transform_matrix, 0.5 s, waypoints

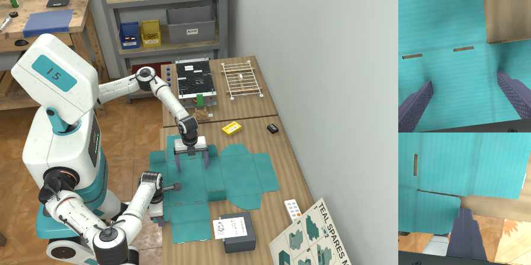R 348 -208 18, 0 -1 -100, -2 -100 1, 0. L 499 59 15, 0 1 -100, 100 -1 0, 110. Base. Camera 468 -977 1212, 5 72 -69, 99 -12 -5
right matrix: 1.000 -0.016 0.003 0.348 -0.016 -1.000 -0.013 -0.208 0.003 0.013 -1.000 0.018; gripper: 0.000
left matrix: 0.010 1.000 0.000 0.499 1.000 -0.010 0.005 0.059 0.005 0.000 -1.000 0.015; gripper: 0.110
base: 0.000 0.000 0.000

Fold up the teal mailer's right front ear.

right matrix: 1.000 -0.013 0.002 0.350 -0.013 -1.000 -0.002 -0.173 0.002 0.002 -1.000 0.070
left matrix: 0.011 1.000 -0.001 0.499 1.000 -0.011 0.005 0.059 0.005 -0.001 -1.000 0.002
